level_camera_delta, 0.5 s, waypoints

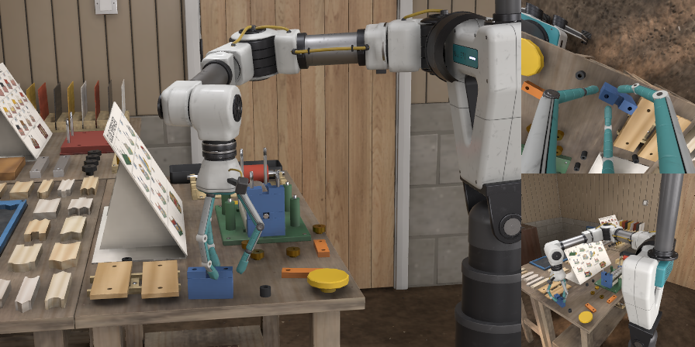R -79 533 1468, 0 100 0, -100 0 1, 44, tips 0 -28 199, 25 14 200, -25 14 200. Base. Camera 588, -1 24 97, 100 2 0

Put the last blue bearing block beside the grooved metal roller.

R500508500500498501489t500507501i493496500m507496500 B500500500
